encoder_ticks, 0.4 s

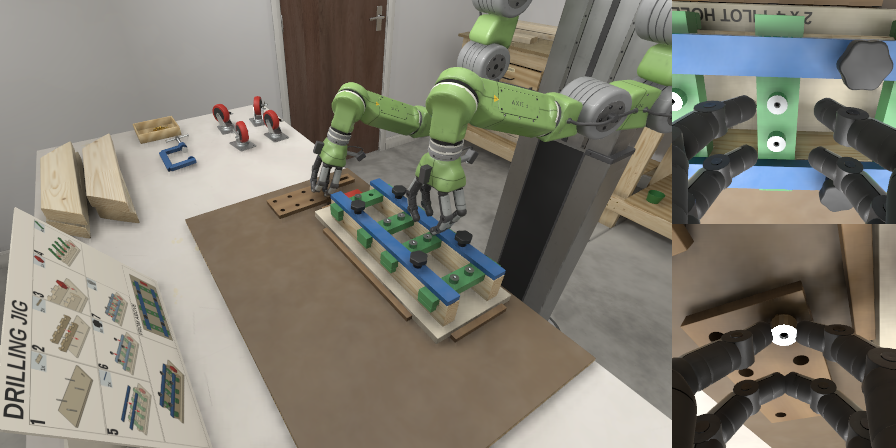R joints 8 6 18 90 139 115 61, 570 -281 908, 33 -10 -94, 30 95 0, 11, tips 18 -13 146, 18 14 147, -18 6 143, -18 -5 143. L joints -15 -13 93 26 50 -135 -25, 508 85 1008, 1 0 -100, 0 100 0, 36, tips 18 26 146, 18 -26 147, -18 -26 147, -18 25 146. Torso joints 777. Base. Camera 997 521 1481, -40 -68 -61, -85 52 -1
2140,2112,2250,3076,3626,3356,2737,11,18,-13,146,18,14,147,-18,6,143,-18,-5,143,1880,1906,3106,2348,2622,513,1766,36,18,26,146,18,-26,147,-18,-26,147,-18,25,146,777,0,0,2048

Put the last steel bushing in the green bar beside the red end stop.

2134,2107,2284,3092,3584,3425,2702,0,18,14,130,18,-25,121,-18,-23,124,-18,24,124,2027,1786,3148,2456,2667,447,1666,34,18,26,146,18,-25,147,-18,-25,147,-18,25,146,777,0,0,2048
